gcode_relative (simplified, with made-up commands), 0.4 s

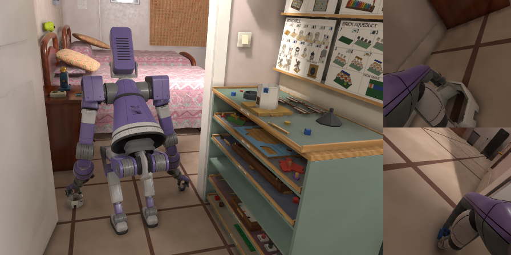R 240 -420 16, 1 1 -100, 13 -99 -1, 12, tips 14 24 126, 16 58 127, 6 44 74, -10 40 66. L 312 318 52, 0 -1 -100, -78 -63 1, 92, tips 15 5 124, 24 -102 125, 6 -101 125, -10 -42 56. Base. Camera -1580 385 1235, 85 -40 -35, -40 -91 5

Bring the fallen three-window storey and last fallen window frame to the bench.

T1 G91 G1 X-0.1 Y-0.2 Z8.3 A0.0 B0.0 C0.0 S0.0
T1 M100 (thumb) 0.2 6.9 -2.0
T1 M100 (index) 0.5 -6.4 -2.8
T1 M100 (middle) 0.1 0.1 -4.8
T1 M100 (ring) 0.0 0.1 -4.8
T2 G91 G1 X0.0 Y-0.2 Z3.3 A0.0 B0.0 C0.0 S77.7
